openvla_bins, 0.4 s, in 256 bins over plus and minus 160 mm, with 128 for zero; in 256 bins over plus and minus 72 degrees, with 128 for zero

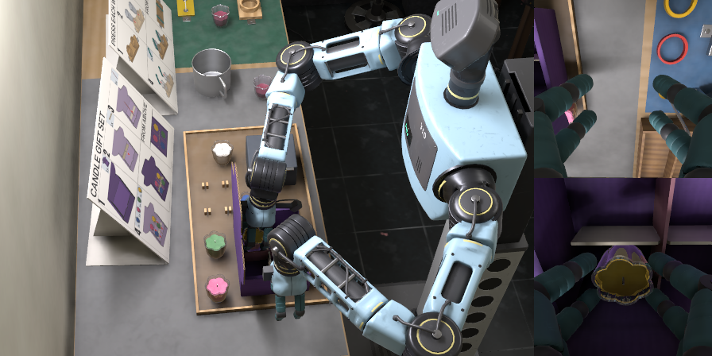R -30 131 1931, -15 63 77, 12 78 -61, 43, tips 19 -30 131, 19 29 131, -19 29 131, -19 -30 131. L 38 244 1676, -3 62 79, 12 78 -61, 50, tips 19 33 131, 19 -33 131, -19 -33 131, -19 33 131. Base. Camera 1663, 2 -62 -79

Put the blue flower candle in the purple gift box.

129 119 119 128 128 128 103 128 126 128 128 131 128 128 130 128 128 126 128 128 128 128 128 128 128 114 128 128 128 128 128 128 128 128 128 128 128 128 128 128 128
